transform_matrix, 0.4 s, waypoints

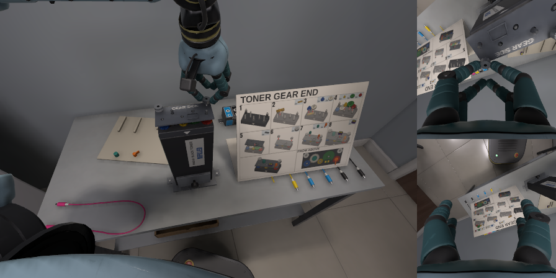R 362 -250 496, 0 0 -100, 0 100 0, 112, tips 19 -66 131, 19 66 131, -19 66 131, -19 -66 131. L 441 102 343, 26 -1 -97, 4 100 0, 14, tips 18 13 130, 19 -17 131, -19 -7 130, -19 7 130. Base. Camera 125 18 594, 59 15 -79, 25 -97 0
right matrix: -1.000 0.000 -0.001 0.362 0.000 1.000 0.000 -0.250 0.001 0.000 -1.000 0.496; gripper: 0.112; thumb: 0.019 -0.066 0.131; index: 0.019 0.066 0.131; middle: -0.019 0.066 0.131; ring: -0.019 -0.066 0.131
left matrix: -0.965 0.037 0.260 0.441 0.036 0.999 -0.006 0.102 -0.260 0.003 -0.966 0.343; gripper: 0.014; thumb: 0.018 0.013 0.130; index: 0.019 -0.017 0.131; middle: -0.019 -0.007 0.130; ring: -0.019 0.007 0.130
base: 0.000 0.000 0.000

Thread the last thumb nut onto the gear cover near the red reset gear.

right matrix: -1.000 0.000 0.001 0.362 0.000 1.000 0.000 -0.251 -0.001 0.000 -1.000 0.495
left matrix: -0.965 0.042 0.259 0.441 0.042 0.999 -0.006 0.101 -0.259 0.005 -0.966 0.340; gripper: 0.000; thumb: 0.018 0.009 0.129; index: 0.019 -0.009 0.129; middle: -0.019 -0.002 0.128; ring: -0.019 0.002 0.128
